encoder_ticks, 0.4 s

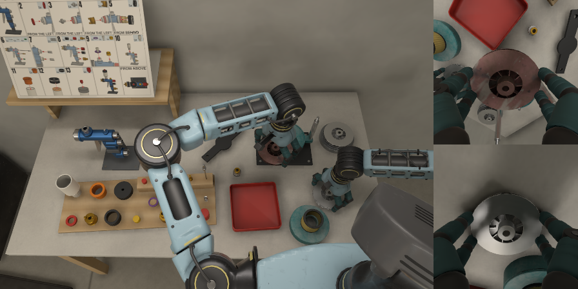R joints 82 38 -107 114 75 -72 -132, 385 -109 13, 0 0 -100, -86 -50 0, 85, tips 20 -49 131, 19 52 131, -19 51 131, -19 -50 131. L joints 104 31 -98 102 -79 86 114, 449 77 197, 2 0 -100, 72 69 1, 85, tips 19 50 131, 19 -51 131, -19 -51 131, -19 51 131. Torso joints 646. Base. Camera -10 200 1032, 49 5 -87, 2 -100 -4
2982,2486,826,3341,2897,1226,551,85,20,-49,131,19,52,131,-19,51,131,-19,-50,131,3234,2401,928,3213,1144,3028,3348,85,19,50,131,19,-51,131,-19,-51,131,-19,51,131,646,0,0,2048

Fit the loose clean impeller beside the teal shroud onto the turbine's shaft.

2976,2482,821,3333,2891,1231,551,70,19,-27,130,19,17,129,-19,18,129,-19,-16,128,3144,2574,784,3524,938,2895,3574,70,18,30,131,19,-17,129,-19,-16,129,-19,17,129,650,0,0,2048
